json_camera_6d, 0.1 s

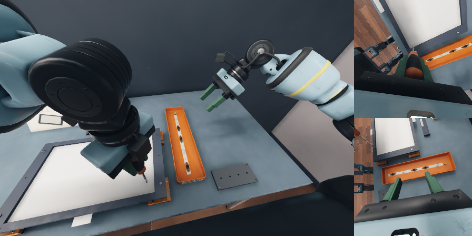R 113 -60 453, -64 62 46, -18 -70 69, 62. L -93 106 277, -1 71 71, 47 -62 62, 29. Base. Head -10 45. Camera 490, 0 -71 -70
{"right": {"position": [0.113, -0.060, 0.453], "rotation": [-0.751, -0.360, -0.553, -0.177, -0.697, 0.695], "gripper": 0.062}, "left": {"position": [-0.093, 0.106, 0.277], "rotation": [-0.881, -0.339, 0.331, 0.474, -0.621, 0.624], "gripper": 0.029}, "base": [0.000, 0.000, 0.000], "head": [-0.178, 0.780]}

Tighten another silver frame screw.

{"right": {"position": [0.112, -0.060, 0.453], "rotation": [-0.750, -0.360, -0.554, -0.179, -0.697, 0.695], "gripper": 0.062}, "left": {"position": [-0.085, 0.108, 0.273], "rotation": [-0.897, -0.311, 0.315, 0.442, -0.632, 0.636], "gripper": 0.000}, "base": [0.000, 0.000, 0.000], "head": [-0.178, 0.780]}
